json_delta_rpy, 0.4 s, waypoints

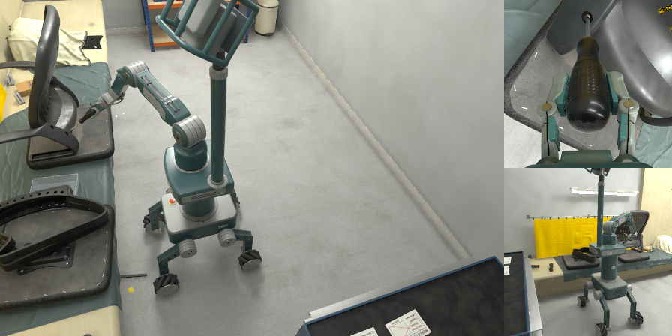R 454 -554 337, 80 -1 -60, 44 -67 60, 31. Base. Camera 192 1013 1569, -28 -59 -75, -94 33 9

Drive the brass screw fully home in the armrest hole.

{"arm": {"position": {"x": 0.7, "y": -0.1, "z": 1.8}, "rotation": {"roll": -40.3, "pitch": 11.2, "yaw": 28.8}, "grip": 0.00}, "base": {"forward": 0.0, "left": -0.1, "turn_left": 0.0}}
